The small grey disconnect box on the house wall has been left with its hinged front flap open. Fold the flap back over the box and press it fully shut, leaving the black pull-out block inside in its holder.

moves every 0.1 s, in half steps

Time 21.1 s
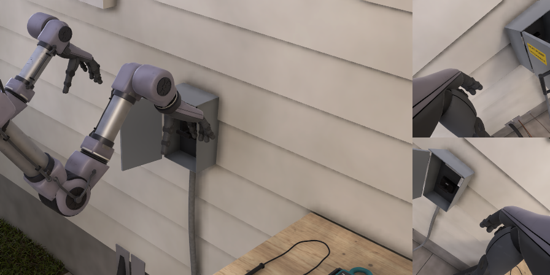C527 R489695631500600500569500572096t515488623i526605624m505606625r484606622l460602603e425701578 L412695721500600500431500428096t515512623i526395624m505394625r484394622l460398603e361693649

hold
Lt507496501i500497499m500499500
Lt537474501i501491496m500491499r500496499
Lt558443487i503475486m500478495r499486495l499495497
Lt551418467i504468477m500461483r497472485l498490493
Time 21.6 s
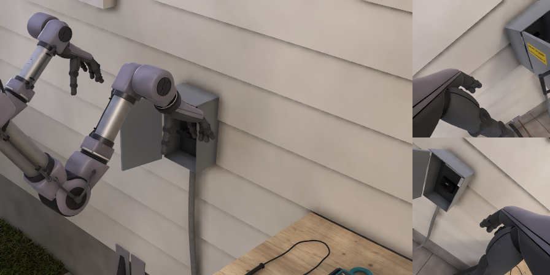C527 R489695631500600500569500572096t515488623i526605624m505606625r484606622l460602603e425701578 L412695721500600500431500428090t551490624i527386621m505384624r483389620l460397603e361693649

Lt512411453i504470475m500464479r497469480l496483486
Lt486437463i502484485l496483484
Li501493492m500491491r499488489l498490489
Li500497496
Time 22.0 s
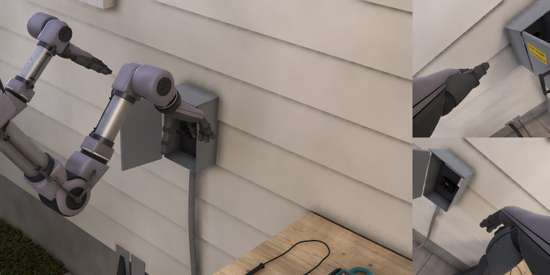C527 R489695631500600500569500572096t515488623i526605624m505606625r484606622l460602603e425701578 L412695721500600500431500428032t564401577i530359600m505348604r480358600l456379587e361693649

Lt492495498m500498498l500500499
Ll500500499 B500495500
Ll500500499 B500483500
Ll499497496 B500467500
